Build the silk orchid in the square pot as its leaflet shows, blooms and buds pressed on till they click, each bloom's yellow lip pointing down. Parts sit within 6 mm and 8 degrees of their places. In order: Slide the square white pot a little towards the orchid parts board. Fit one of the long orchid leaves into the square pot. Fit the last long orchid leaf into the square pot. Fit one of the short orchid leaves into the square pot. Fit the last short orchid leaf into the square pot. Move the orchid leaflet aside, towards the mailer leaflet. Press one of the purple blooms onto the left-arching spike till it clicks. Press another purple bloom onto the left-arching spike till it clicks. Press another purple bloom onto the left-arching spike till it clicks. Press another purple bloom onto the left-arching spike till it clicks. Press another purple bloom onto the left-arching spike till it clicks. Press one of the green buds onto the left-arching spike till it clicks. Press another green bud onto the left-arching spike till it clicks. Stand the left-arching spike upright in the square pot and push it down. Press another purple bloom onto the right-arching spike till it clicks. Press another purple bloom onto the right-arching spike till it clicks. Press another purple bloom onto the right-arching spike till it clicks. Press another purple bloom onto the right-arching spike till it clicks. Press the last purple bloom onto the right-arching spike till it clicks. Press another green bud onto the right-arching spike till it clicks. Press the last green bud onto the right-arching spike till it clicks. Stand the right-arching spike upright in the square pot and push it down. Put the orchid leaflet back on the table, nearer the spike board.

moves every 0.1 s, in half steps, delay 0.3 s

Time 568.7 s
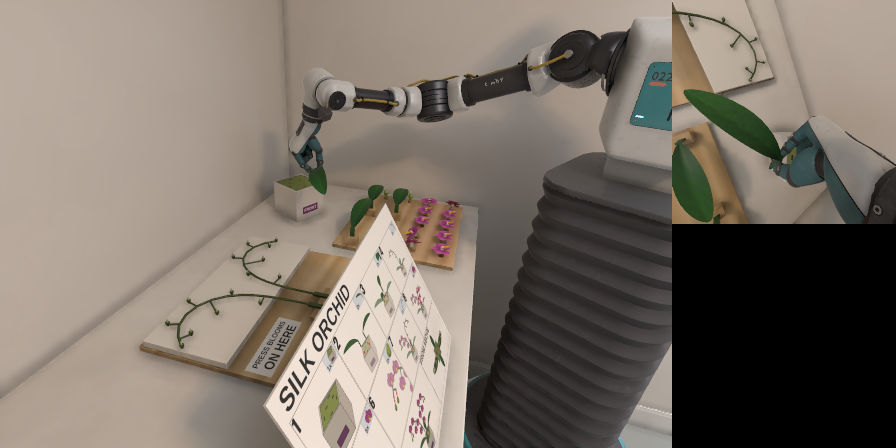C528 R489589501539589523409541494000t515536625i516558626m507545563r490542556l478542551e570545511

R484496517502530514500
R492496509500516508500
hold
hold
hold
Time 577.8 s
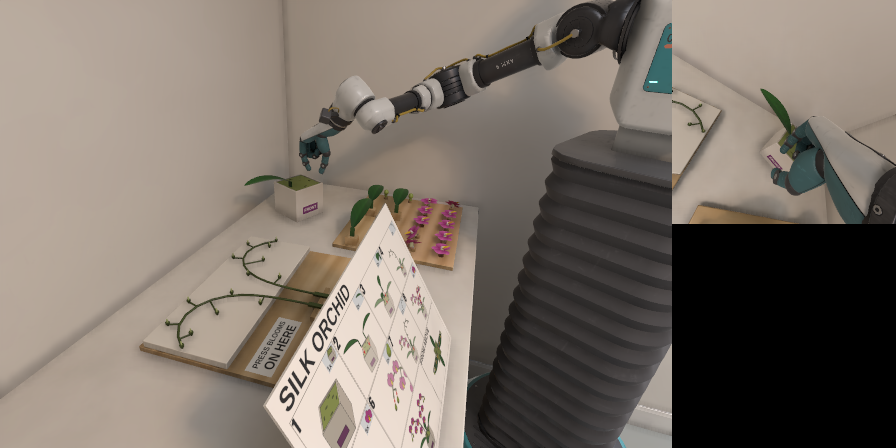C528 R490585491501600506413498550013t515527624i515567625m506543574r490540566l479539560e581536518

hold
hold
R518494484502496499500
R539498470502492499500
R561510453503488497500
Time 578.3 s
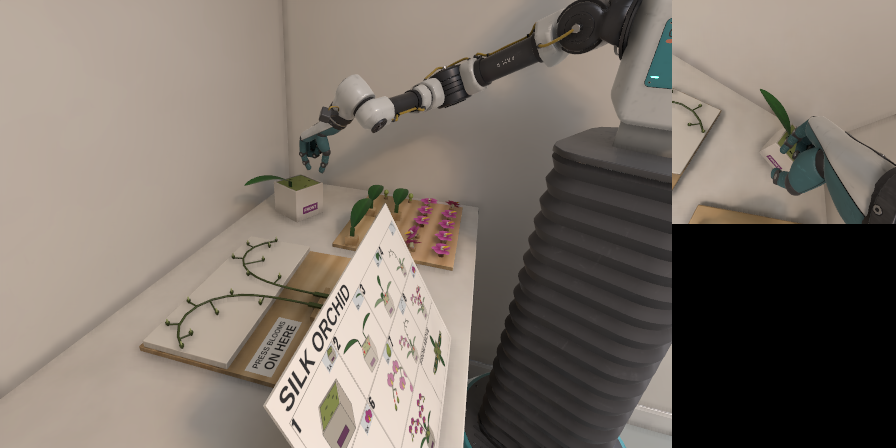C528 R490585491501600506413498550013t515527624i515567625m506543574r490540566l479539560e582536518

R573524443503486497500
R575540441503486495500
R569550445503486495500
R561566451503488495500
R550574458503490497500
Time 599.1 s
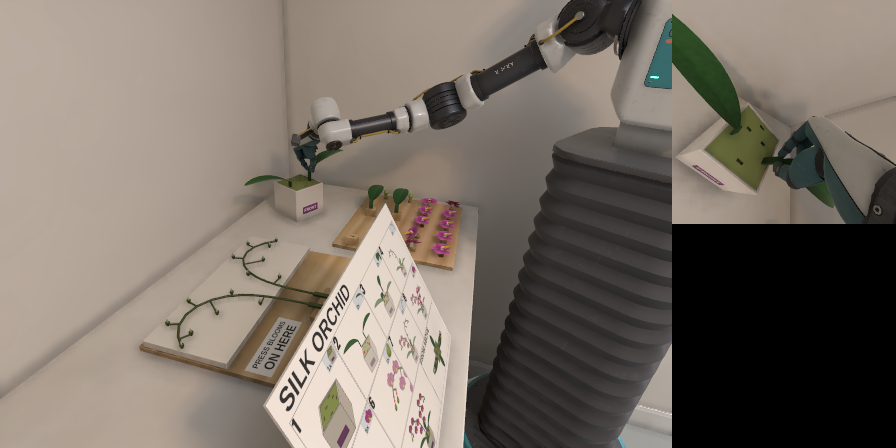C528 R484600530519595527425496566000t516536624i516558625m506545563r490543556l478541551e575546501

R504524499
R502522499
R504518499
R504512499
R504504499
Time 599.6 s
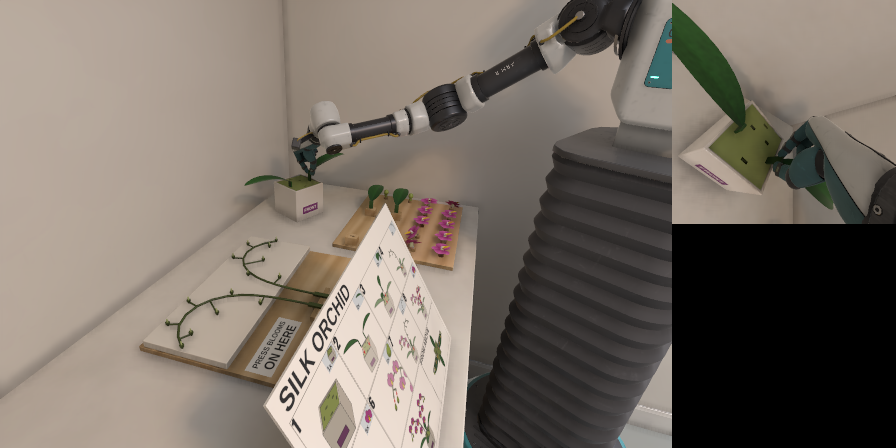C528 R484603530519595526425496566000t516536624i516558625m506545563r490543556l478541551e574548498

hold
hold
R504500499
R504504499
hold
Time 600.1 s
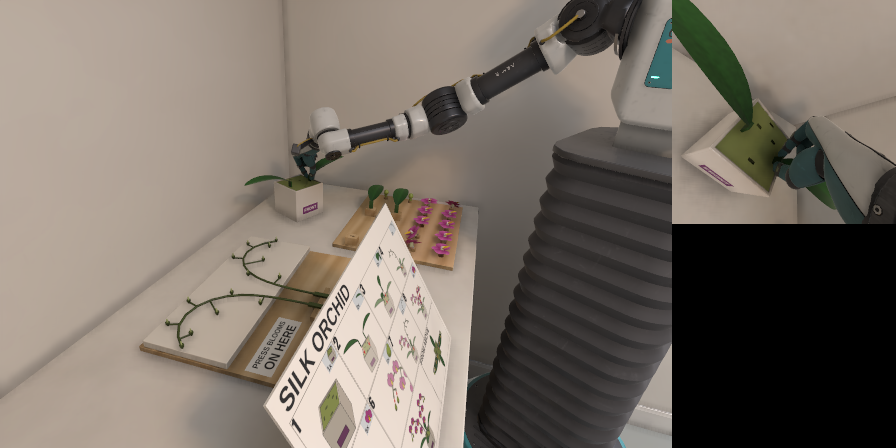C528 R484606530519595527425496566000t516536624i516558625m506545563r490543556l478541551e574548497

hold
hold
R504500501t500506498i501493497
R506498498t500501500i500500501
Rt500498500i500502500
R504496499t500496500i499504500
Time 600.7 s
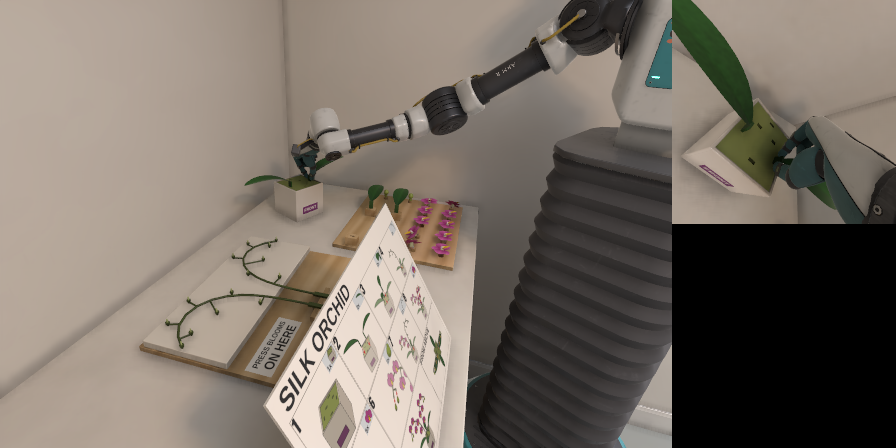C528 R484606530519595527425496566000t515536624i516558625m506545563r490543556l478541551e574548496

Rt500494500i499505499m500500502r500499502l500499502
R504494499t500494500i499506499m500499506r500498506l501497503
Rt500497500i500503500m500499504r500499504l500498505
R504490499t500497500i500503500m500498505
R504482499m500499504r500499505l500500502
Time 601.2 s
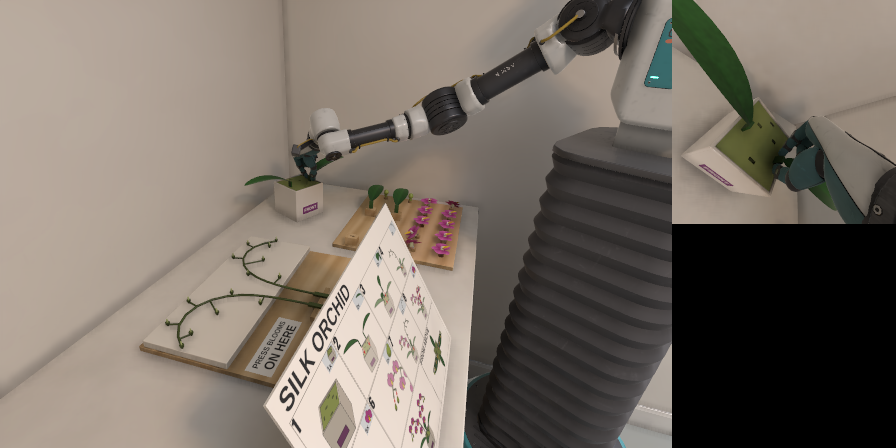C528 R484606530519595526425496566008t515531624i515563625m506545564r490542557l478541552e574548497

R505470496m500499504r500499505l501500502
R507458496500498500500r500499505
R517454487504494499500m500500502l501500502
R532458472507490496500l500500502
R549466455510484493500m500501502
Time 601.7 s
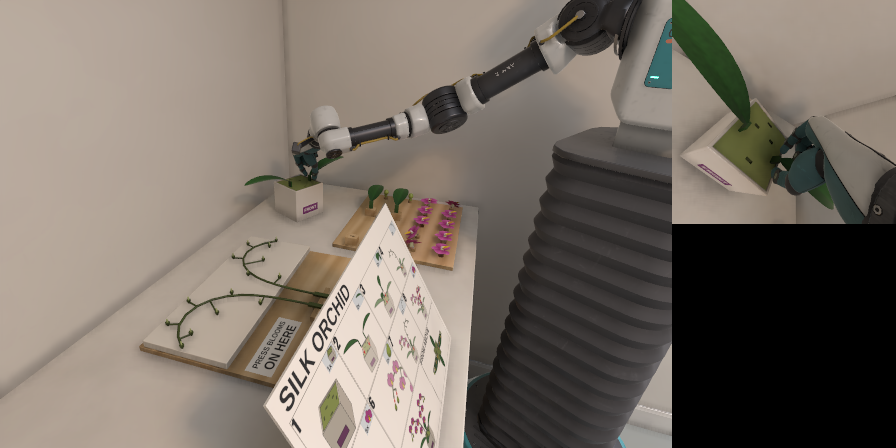C528 R484603530519595527425496566012t515527624i515567625m506543572r490540565l479539557e575547500

R561472445512480490500
R574480433514476490500
R582488424515474487500
R587494421517472487500
R589498418519470486500
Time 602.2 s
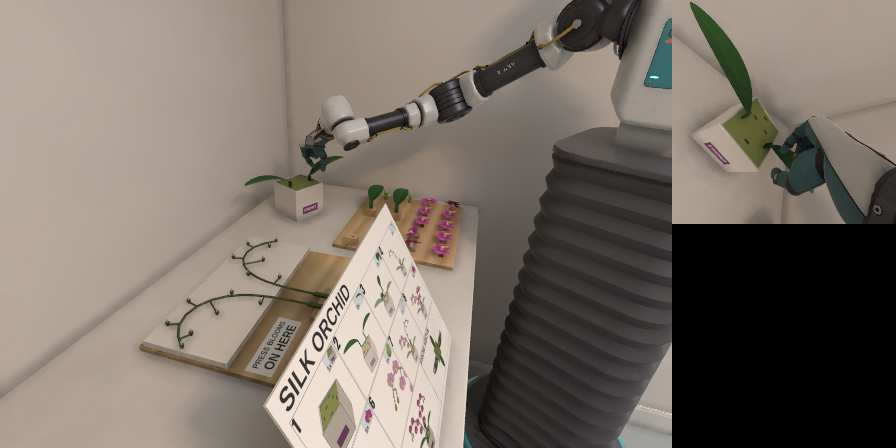C528 R494595521519591536418495556013t515527624i515567625m506543574r490540566l479539559e584542515

R591504418519470486500
R590510416518470484500
R584514424517472487500
R572520431516476489500
R556526448512482492500
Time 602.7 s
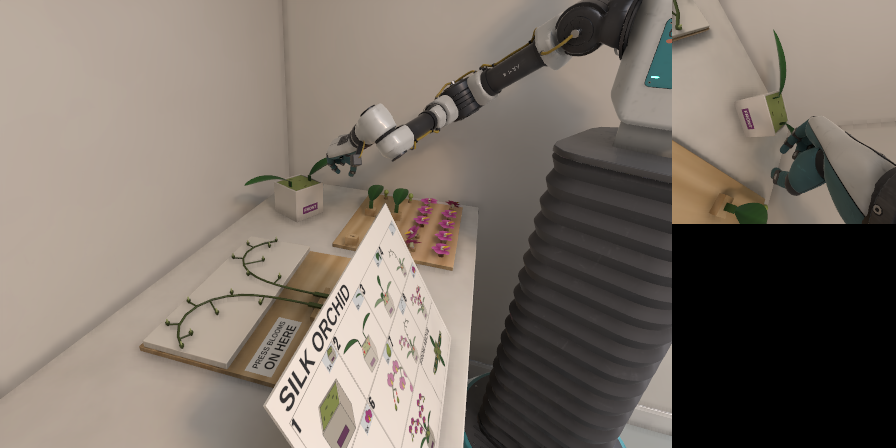C528 R517595501516581556405497531013t515527624i515567625m506543574r490540566l479539559e595550517

R536528465508488493500
R519524480
hold
hold
hold
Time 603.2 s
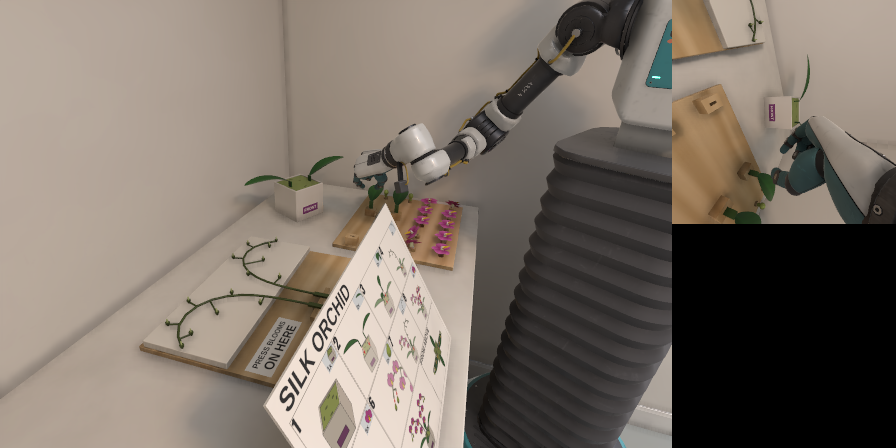C528 R529600491512575565401501517013t515527624i515567625m506543574r490540566l479539559e609566505

hold
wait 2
R499498498
R499500496
hold
hold
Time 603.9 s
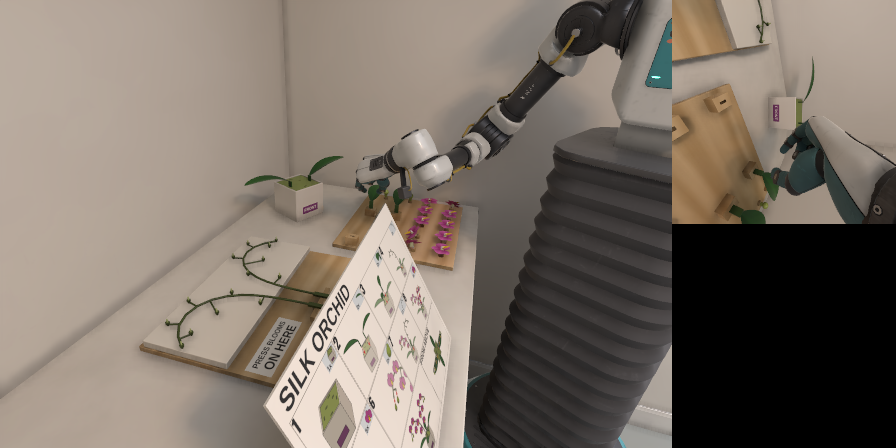C528 R529601490512575565401502517013t515527624i515567625m506543574r490540566l479539559e609567505

R499496498
hold
B500500499
B498504489
B494510471
B490516455
B489519449
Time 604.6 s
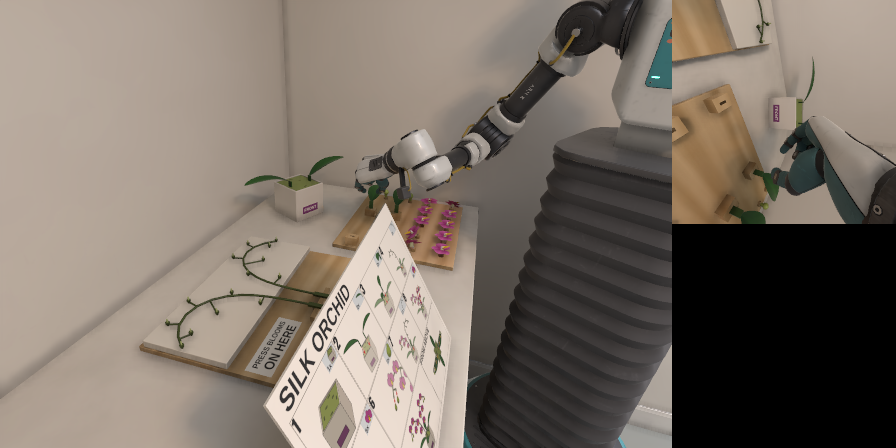C528 R529602491513575565402502518013t515527624i515567625m506543574r490540566l479539559e610567505

B490518453
B493512467
hold
hold
hold
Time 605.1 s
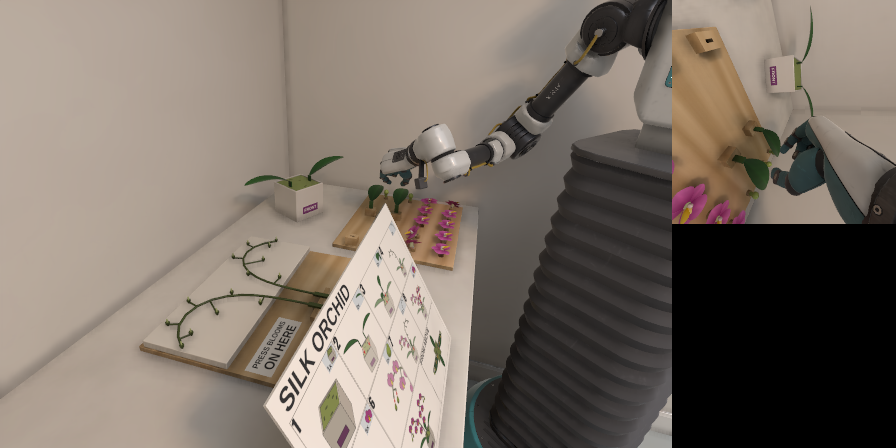C528 R551601507522575562406501533013t515527624i515567625m506543574r490540566l479539559e631567509

hold
hold
hold
hold
hold
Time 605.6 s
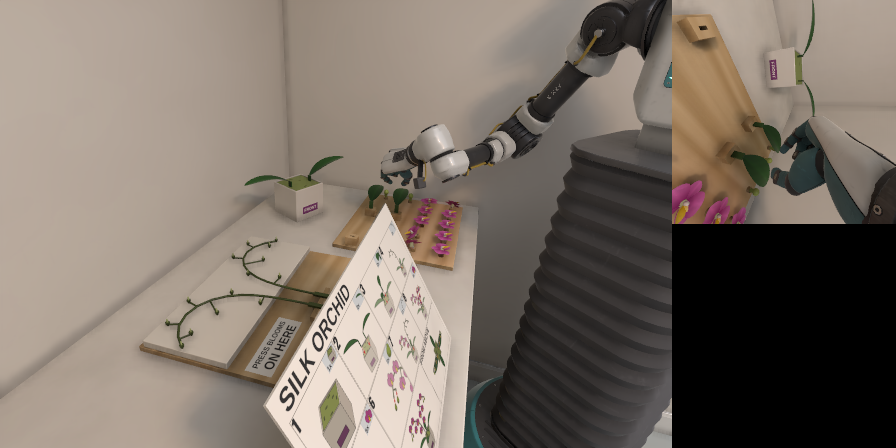C528 R550602508523575562406502533013t515527624i515567625m506543574r490540566l479539559e632567509

hold
hold
hold
R501506497
R503518496
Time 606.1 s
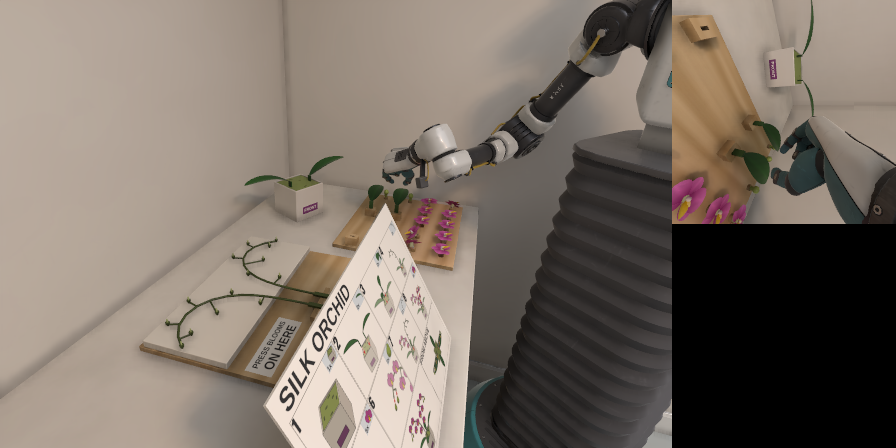C528 R550602508523575562406502533013t515527624i515567625m506543574r490540566l479539559e632567509

R501530497
R501536497
R501538497
R501540497503500501500
R501540497
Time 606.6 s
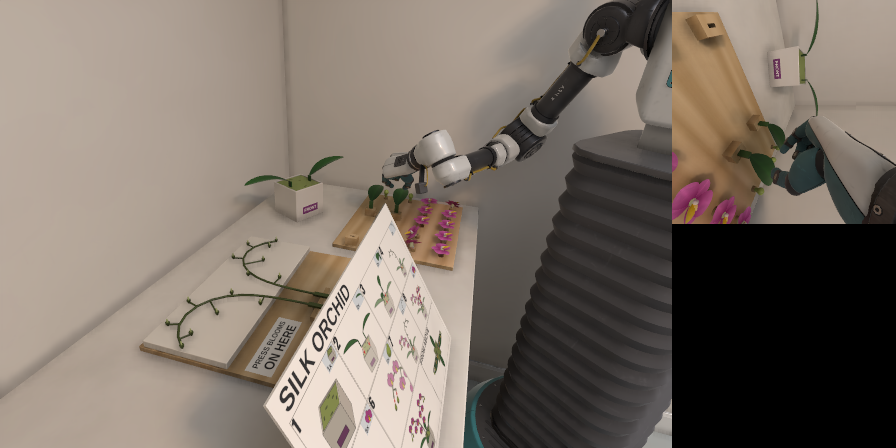C528 R550607508523575562406502534013t515527624i515567625m506543574r490540566l479539559e633569506

R501538497
R501536497
R502530499
R502522499
R500514500
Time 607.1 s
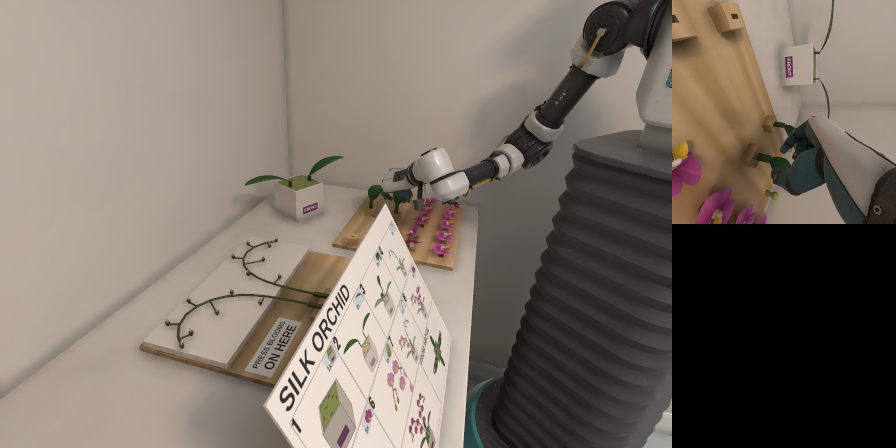C528 R550617508523574563406501534013t515527624i515567625m506543574r490540566l479539559e635572501

R499506498
hold
hold
R501498497
hold
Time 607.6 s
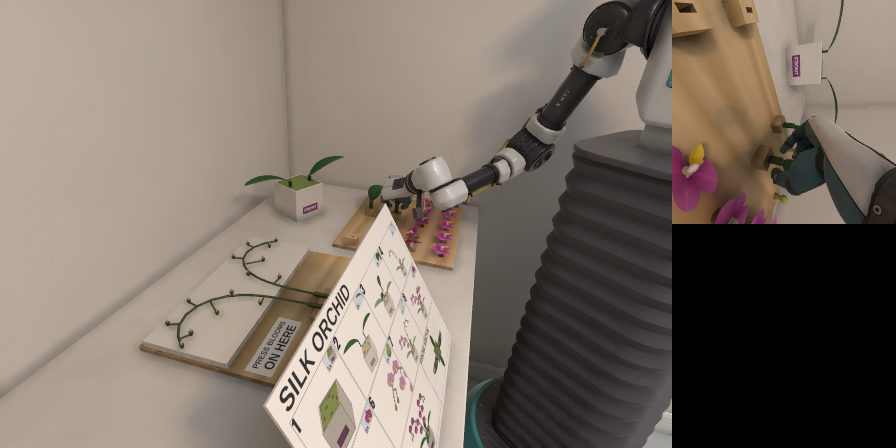C528 R550621508523574563406501534013t515527624i515567625m506543574r490540566l479539559e636573499

Rt500504500i500496500
hold
Rt500504500i500495500
Rt499504500i500495500
Rt500503500i501495500
Rt500504500i501495500
Rt500504500i500495500
Rt500499500i500498500
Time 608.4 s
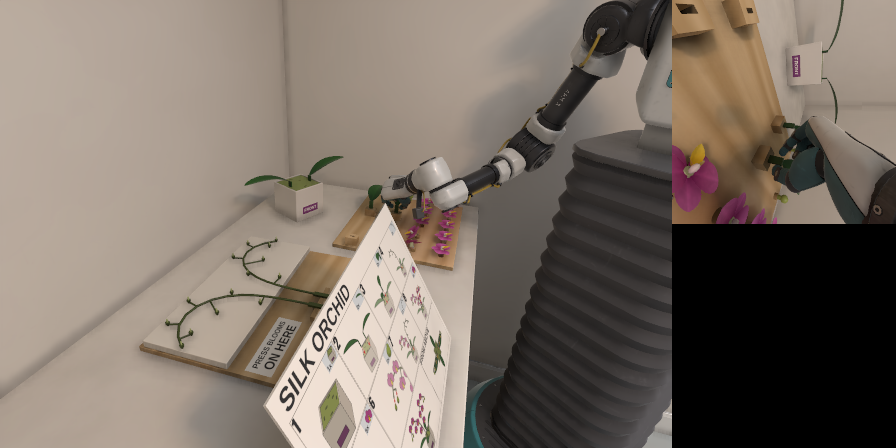C528 R550621508523574563406501534005t515532624i515561625m506543574r490540566l479539559e636573499

Rt501504498i501495498m500500499r500500499
Rt501510497i502490496m500500497r500500497l501501498
Rt501515495i502487495
Rm500500497r500500497l501500497
Rm500500497r500500497l500500498
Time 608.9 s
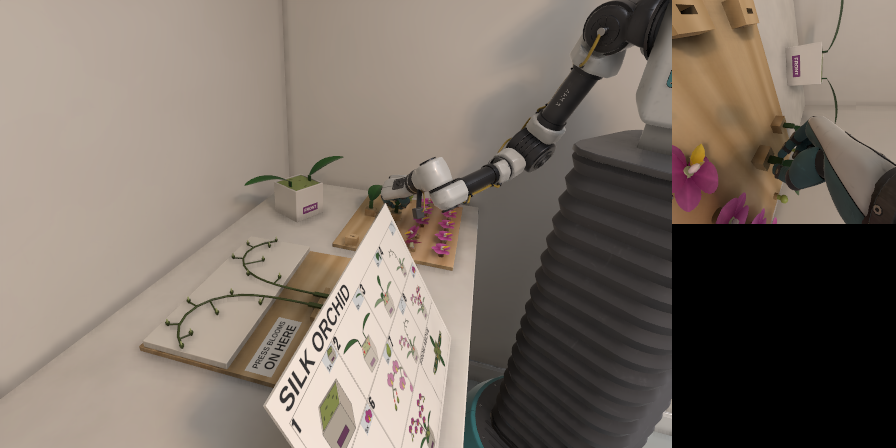C528 R550621508523574563406501534002t515534624i516557625m506544574r490540566l479539559e636573499

Ri502487495m500500497r500500497l500500498
Rm500500497r500500497l500500498
Rm500500497r500500497l500501498
hold
R501496497m500500497r500501498l500501498
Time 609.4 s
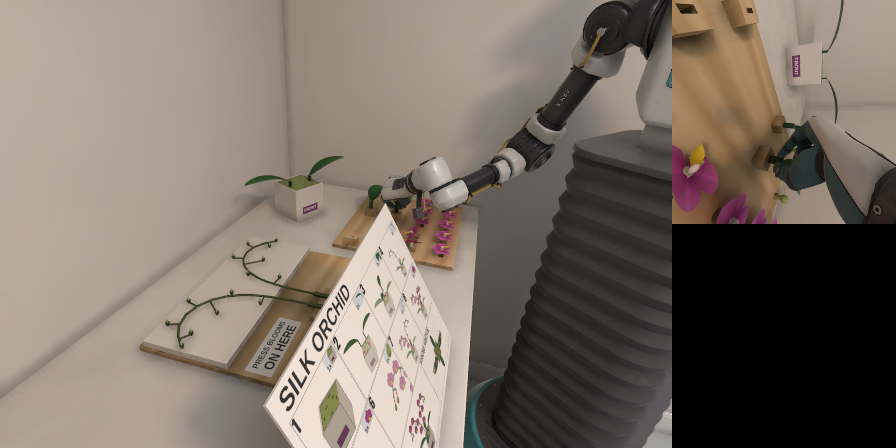C528 R550621508523574563406501534000t515535624i516557625m507544567r491540560l479540554e636573499

R501488497
R502478499
R500468500m500501498r499501498l500501498
R500460500
R500448500
R500438500r500502499
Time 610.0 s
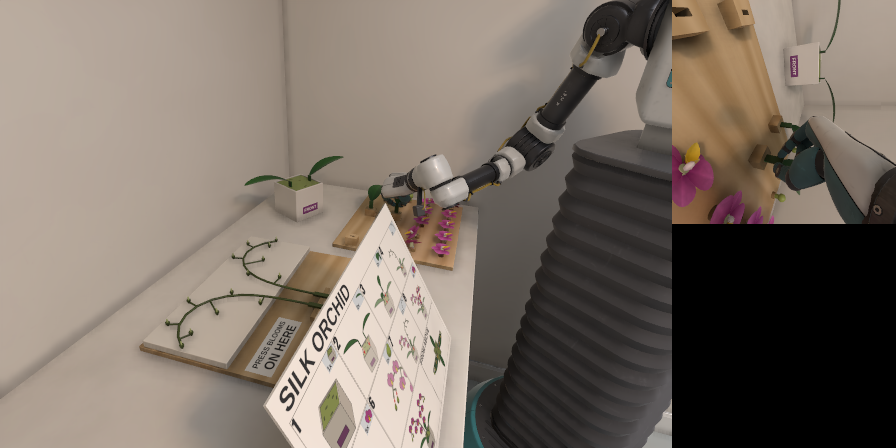C528 R551618508523574563406501534000t515535624i516557625m507544564r490541557l478541552e636572501

R500424500
R501420497
R501430497
R501446497
R499470498
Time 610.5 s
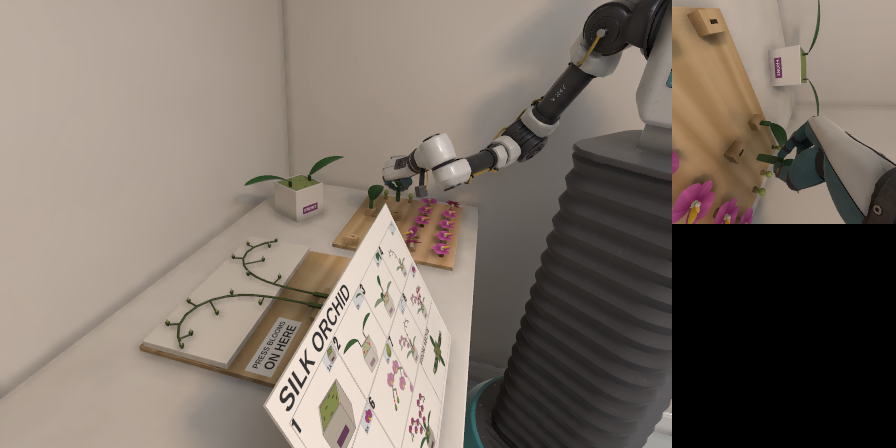C528 R551603509523575563406501533001t515535624i516557625m507545563r490543556l478542551e633567509

hold
hold
hold
R501496497 B500500501
B498495508
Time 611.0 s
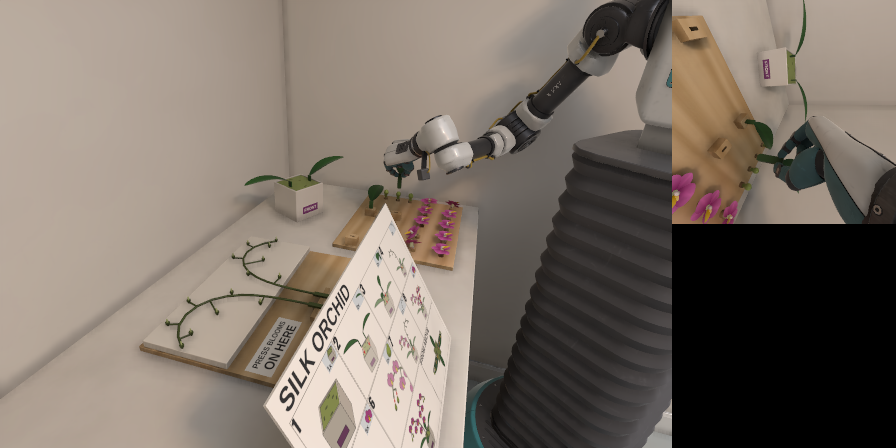C528 R551596509523574563406501534001t515535624i516557625m507545563r490543556l478542551e630564512

B494486521
B490478535
B488473543
B487471546
B489473541
B492481530
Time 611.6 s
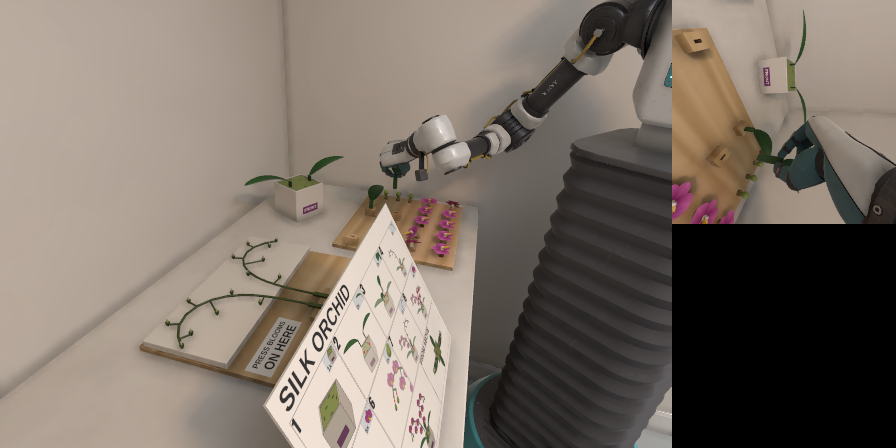C528 R543596506518574565403501525001t515535624i516557625m507545563r490543556l478542551e622564517

B496490515
hold
hold
hold
hold
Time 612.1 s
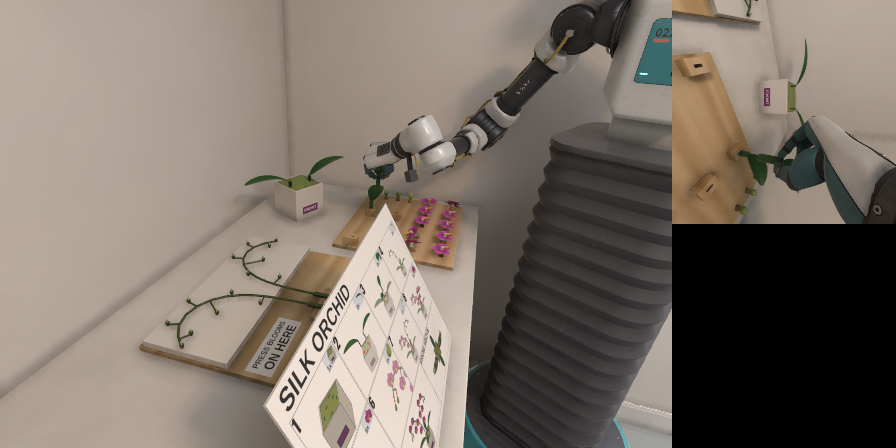C528 R534596504512575566401501516001t515535624i516557625m507545563r490543556l478542551e613565520

hold
hold
hold
hold
R475496501502492501500
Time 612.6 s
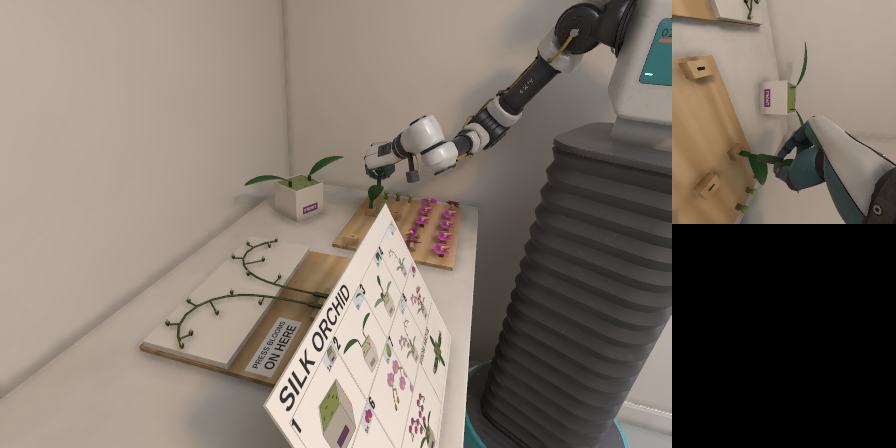C528 R535596503512574566401501516001t515535624i516557625m507545563r490543556l478542551e613564521

R446496509504482501500
R416494518506472500500
R400494522506464498500
R391492526508460498500
R392492530509460495500
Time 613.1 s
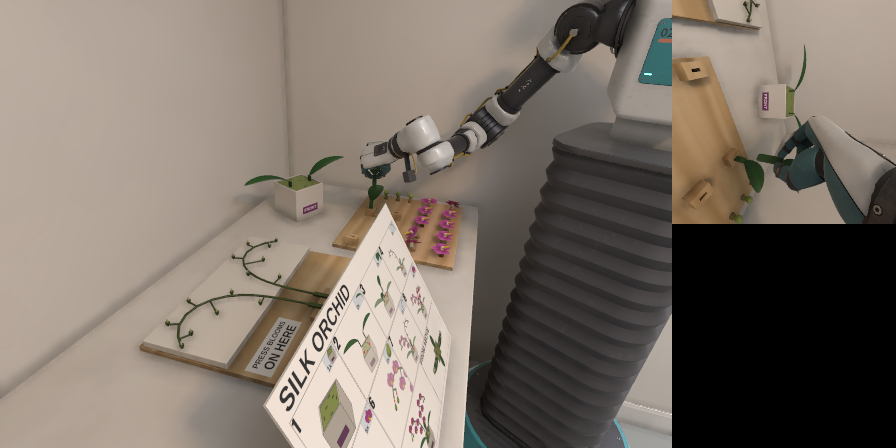C528 R528596505507573568400501509001t515535624i516557625m507545563r490543556l478542551e608561523

R394494530508460498500
R395498532504458499500t503513496
R393498532502458501500
R396496536499458502500
R403494540497458503500
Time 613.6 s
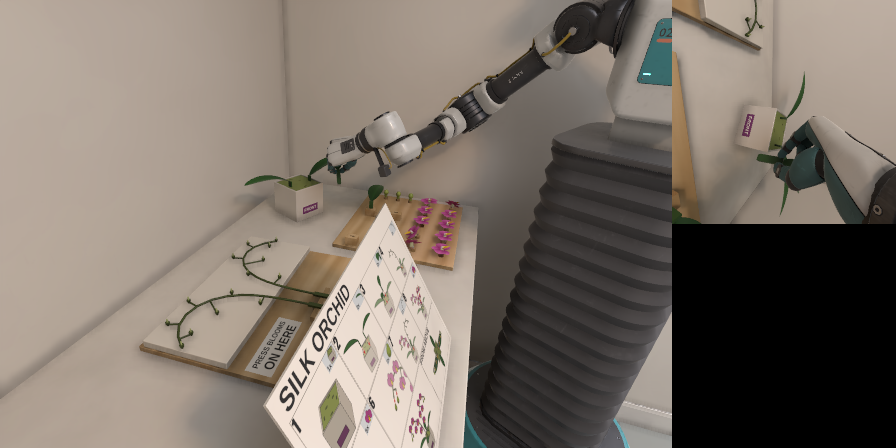C528 R501595512486569571403504477001t515535624i516557625m507545563r490543556l478542551e598552526

R417492544494458502500
R434494548494462502500
R451496547495466504500
R470500542497472503500
R483500534497478503500
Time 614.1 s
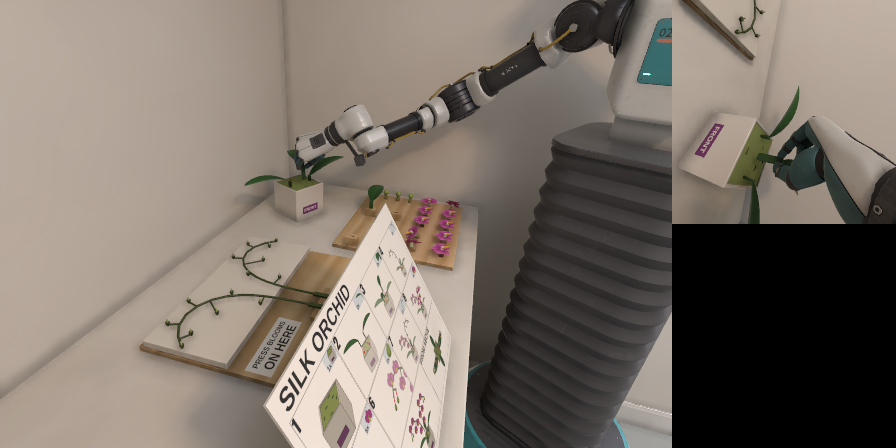C528 R476595522463570561416503446001t516535624i516557625m507545563r490543556l478542551e589545526

R494502523499486502500
R498500515499492502500
R502498506501496502500
hold
hold
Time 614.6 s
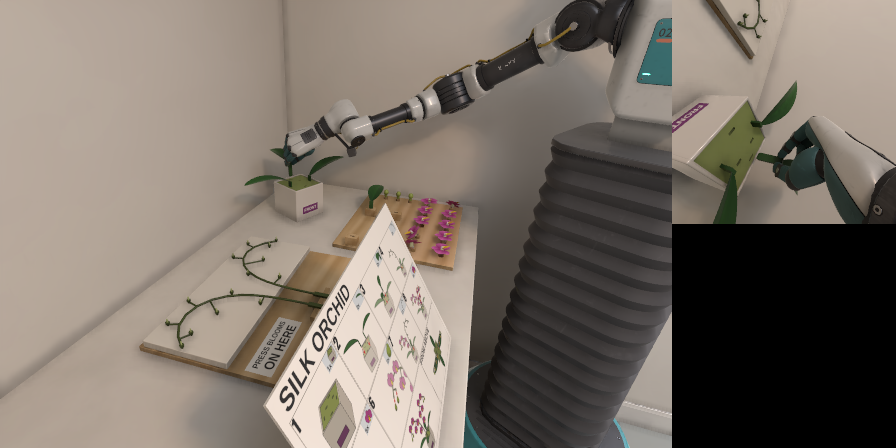C528 R469596530451571551428500431001t516535624i516557625m507545563r490543556l478542551e587541527

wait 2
R505496496
R507496496t500513496
hold
R508496498
R506496498
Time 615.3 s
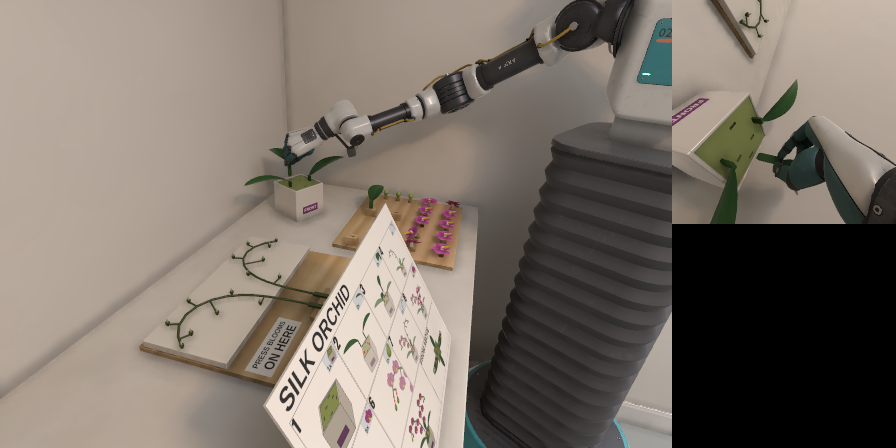C528 R469596531450570551429500430001t516535624i516557625m507545563r490543556l478542551e587541527

hold
hold
R504504499497500503500
R506512498493500506500
R506514498
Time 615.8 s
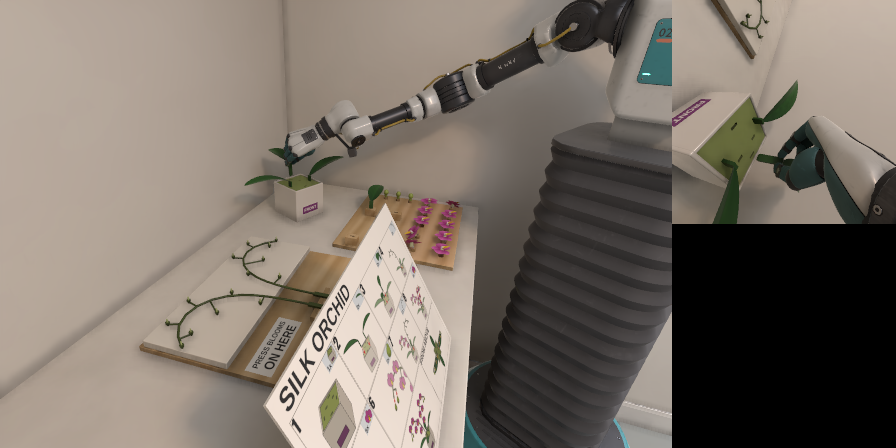C528 R469596531450570551429500430001t514535624i516557625m507545563r490543556l478542551e588541527

R505510496
R503508497t503513496
R505508496
hold
hold
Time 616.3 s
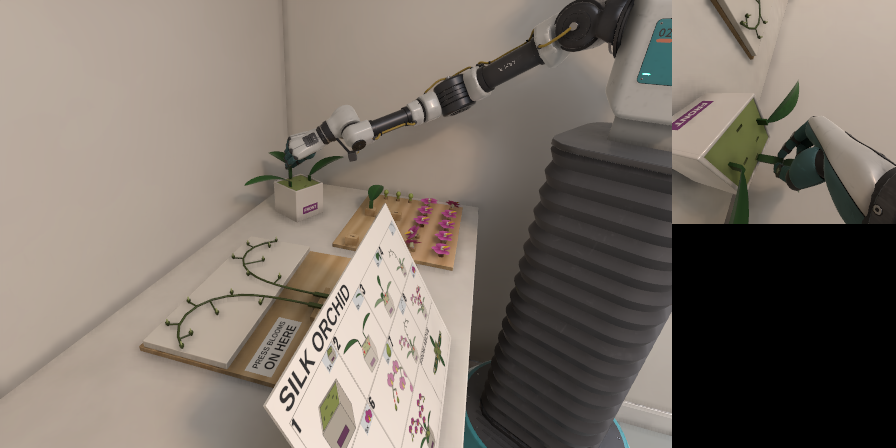C528 R469599531448571548429496430001t514535624i516557625m507545563r490543556l478542551e588544526

hold
hold
hold
R504494499
hold
hold
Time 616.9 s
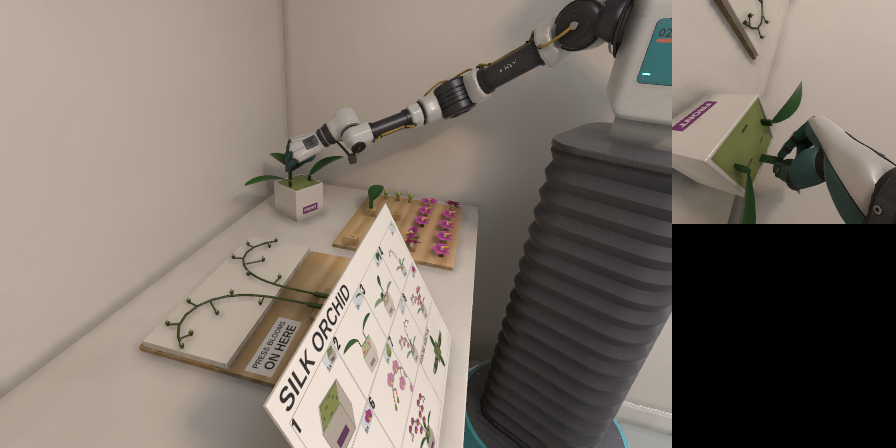C528 R469601531448571548429496430001t515535624i516557625m507545563r490543556l478542551e588544525

hold
R503504497
R505516496
R505524496
R505522496
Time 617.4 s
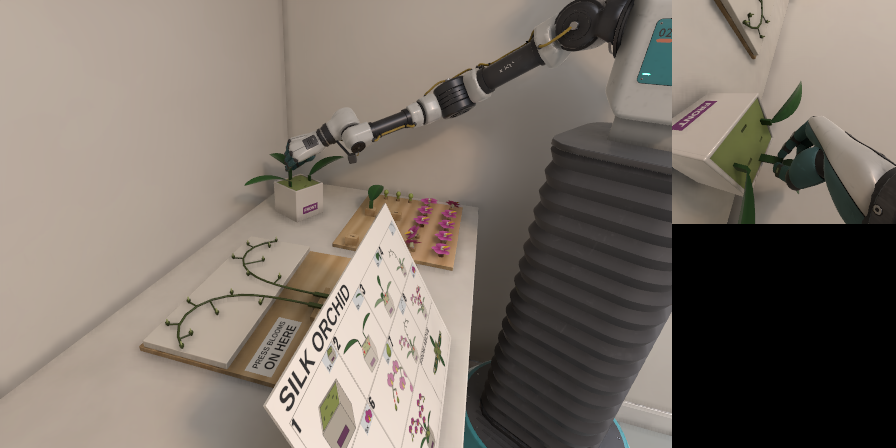C528 R469601531448570549429496430001t515535624i516557625m507545563r490543556l478542551e588545525

R503516497
R505512496
hold
hold
R506500498500502500500
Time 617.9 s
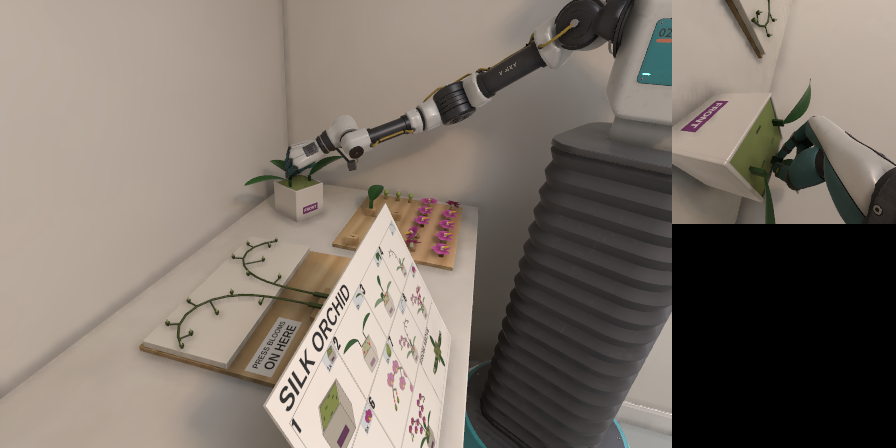C528 R469606531448570548429496430001t515535624i516557625m507545563r490543556l478542551e587548520

hold
hold
hold
R505498496t501507498i501494498
R505496496t500501500i500499500
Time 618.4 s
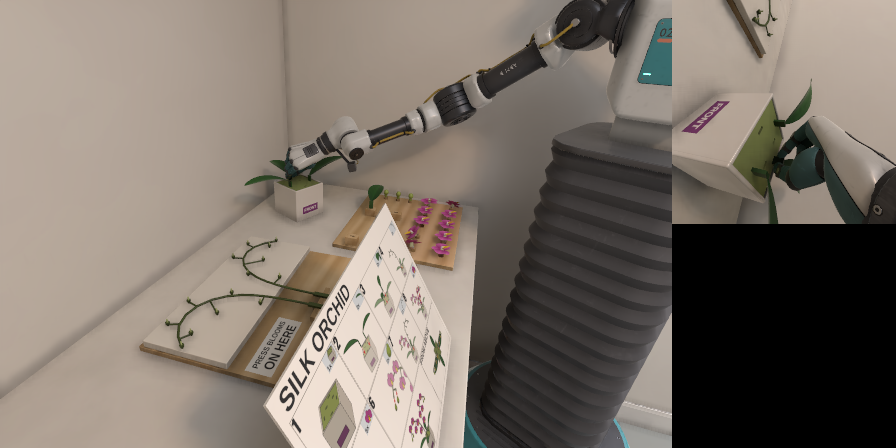C528 R469606531448570549428496430001t514535624i516557625m507545563r490543556l478542551e587548520

Rt500498500i500502500
Rt500496500i499504500
Rt501496500i500504500
hold
Ri500503500m500498503r500498504l500499504
R506488498t500497500i499504500m500499504r500499503l500499503
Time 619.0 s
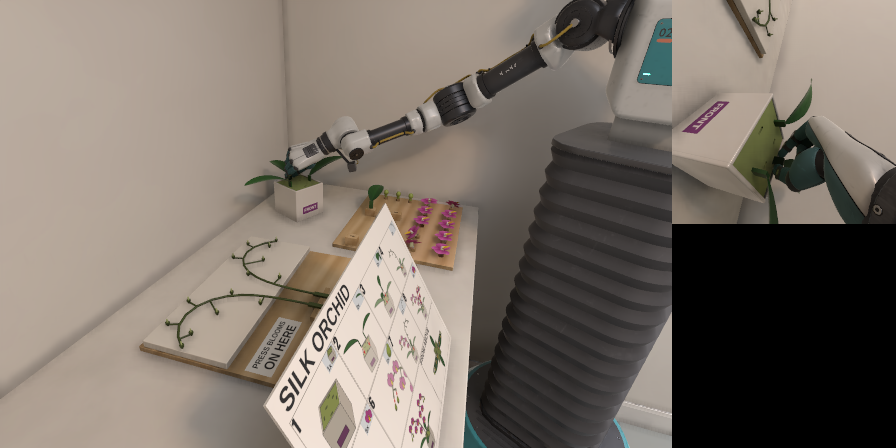C528 R469607531448570549428496430007t514531624i516561625m507545563r490543556l478542551e587548520

R504480499t500497500i499504500m500499508r500498506l501498505
R505470496502498499500l500500503
R506464492501494498500m500500503l500501503
R510466485504488493500m499500502r500500502l500500503
R518472476508480483500m499500502r500500502l500500502
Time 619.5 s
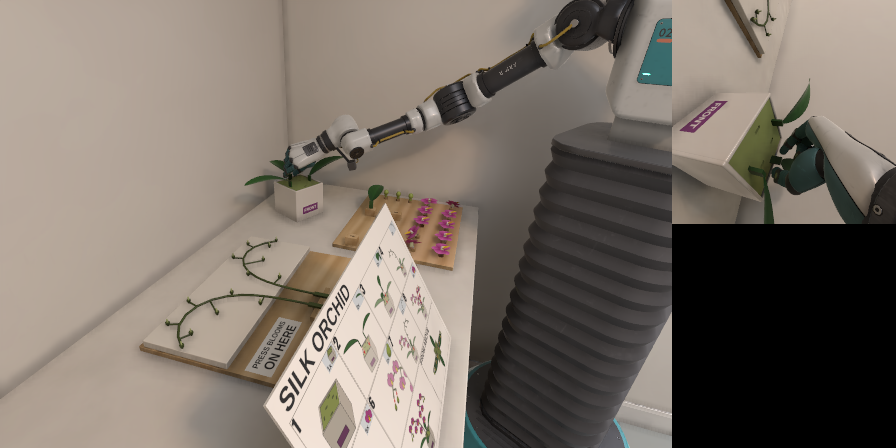C528 R469604531448570549429496430012t515528624i515566625m507543570r490540562l478540556e587547522

R527482470510474476500r500500502
R531490470509470474500m500500502r500500502l501499501
R536496473509468473500r500500502
R539496477509468473500
R541494482507468473500m500501501
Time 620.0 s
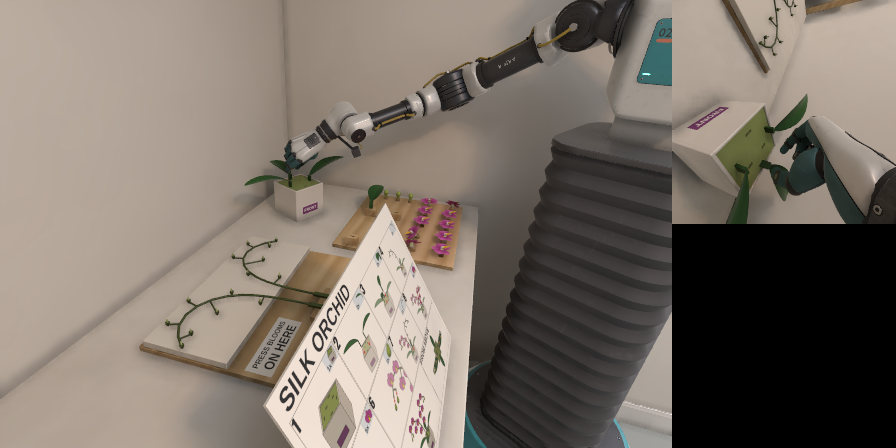C528 R473599526450574545442509419012t515527624i515567626m506543573r490540565l478540559e587538530

R542496488505468474500
R542492492505468474500
R542490494503468474500
R541486499503466474500
R540484503502466477500
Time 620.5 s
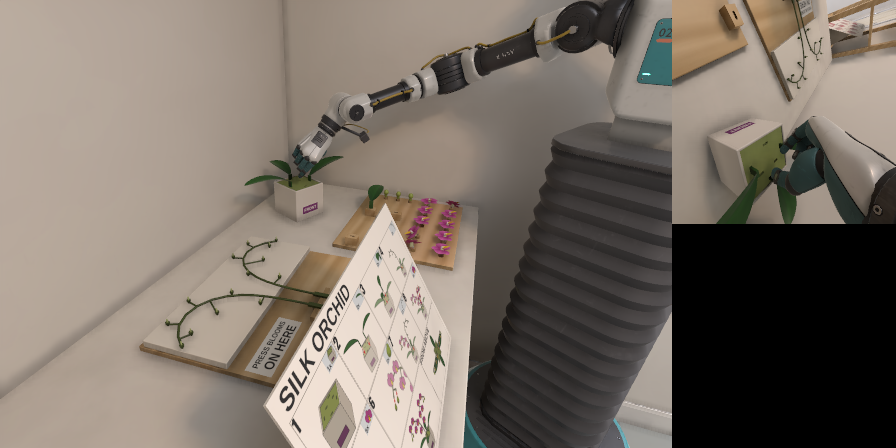C528 R483600522457583536473526407013t515527624i515567626m506544574r490540566l479539559e585528534

R538482504500464479500
R538480504499464482500
R537482500500462484500
R537484498500462485500
R538490495499462488500
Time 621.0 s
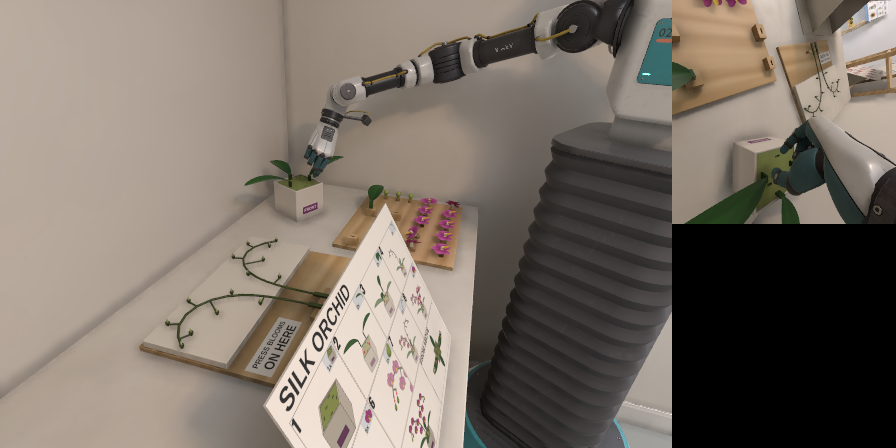C528 R491597522462589525504529404013t515527624i515567626m506544574r490540566l479539559e582522534

R540496493499460488500
R541500491501460489500
R542506488501460489500
R544510488503462489500
R546514487501462487500
